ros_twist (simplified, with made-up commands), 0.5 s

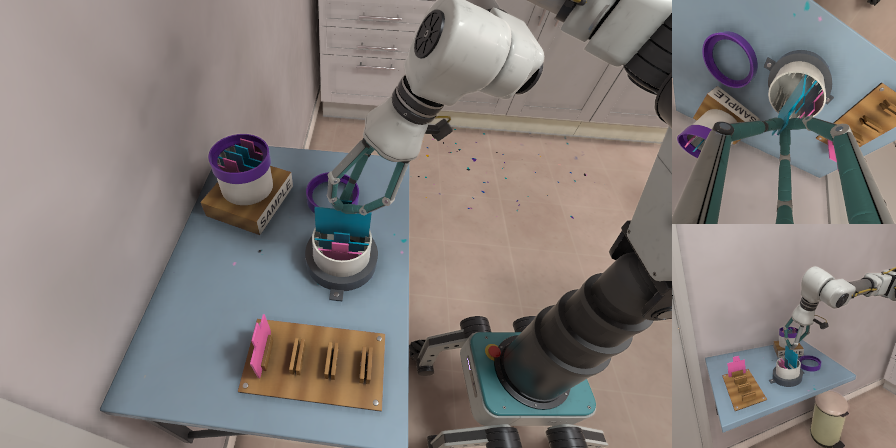R 524 -82 155, 39 -4 -92, 13 99 1, 0, tips 0 -7 200, 4 4 199, -4 4 199. Base. Camera 541 329 623, -1 -62 -79, -100 0 1

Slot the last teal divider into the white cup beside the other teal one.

twist: {linear: {x: -0.001, y: 0.000, z: -0.101}, angular: {x: 0.00, y: 0.00, z: 0.00}}
gripper: {position: 0.004}
thumb: {thumb_x: 0.000, thumb_y: 0.000, thumb_z: 0.000}
index: {index_x: 0.000, index_y: 0.000, index_z: 0.000}
middle: {middle_x: 0.000, middle_y: 0.000, middle_z: 0.000}
cmd_vel: {linear: {x: 0.000, y: 0.000}, angular: {z: 0.000}}
